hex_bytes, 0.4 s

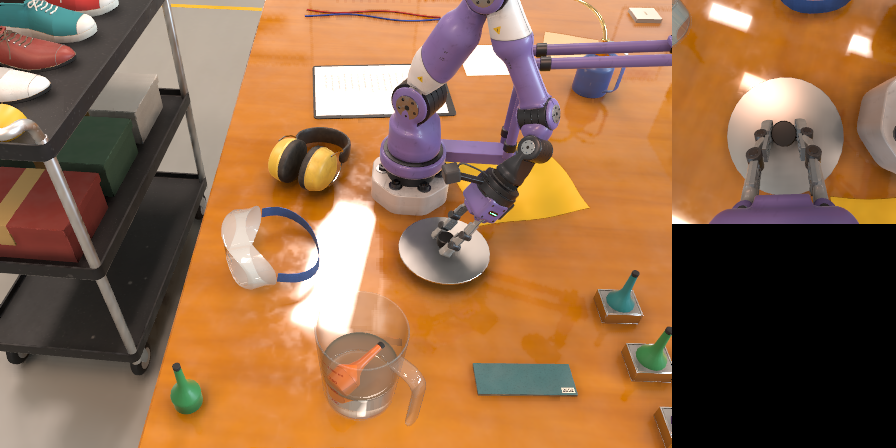R 181 717 685, -56 82 -12, -22 0 98, 26. Camera 762, 0 70 71, 100 0 0

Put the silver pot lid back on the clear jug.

8557F9786800800800FCC
